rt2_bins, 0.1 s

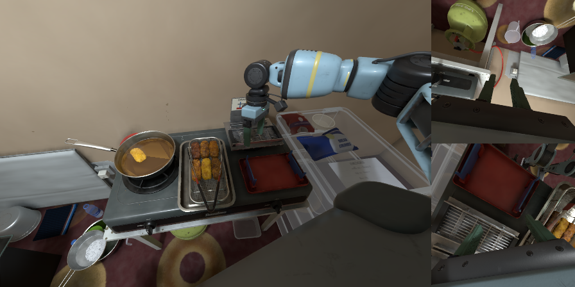R 531 -315 740, -28 6 -96, -45 87 18, 90. L 350 345 591, 71 -15 -69, 20 98 0, 32. Base. Head -24 49. Camera 233 -32 1144, 60 -27 -75, -41 -91 0

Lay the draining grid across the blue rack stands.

0 134 121 128 129 119 152 24 128 128 128 128 128 128 181 128 128 128 128 128
